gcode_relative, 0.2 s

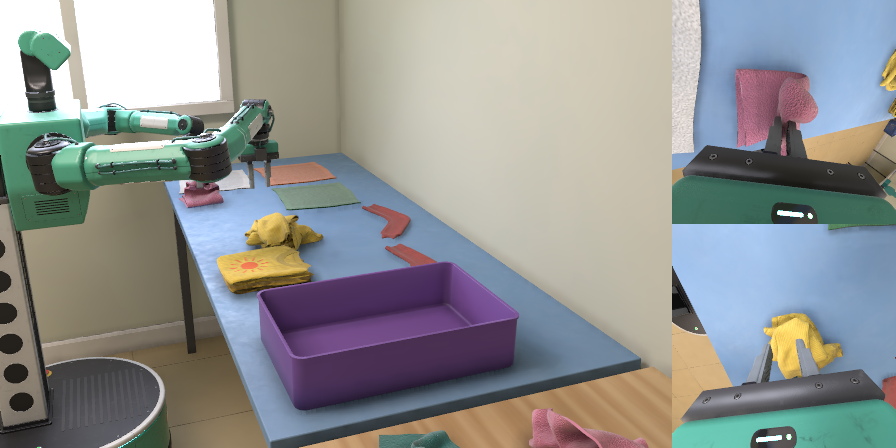R 614 -124 154, 0 0 -100, 100 -1 0, 35. L 489 245 58, 0 -49 -87, 0 -87 49, 8. Base. Camera 187 -2062 740, 30 89 -34, 94 -33 -2

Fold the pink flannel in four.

T2 G91 G1 X0.1 Y6.4 Z-10.8 A-2.7 B-0.1 C0.0 S5.3
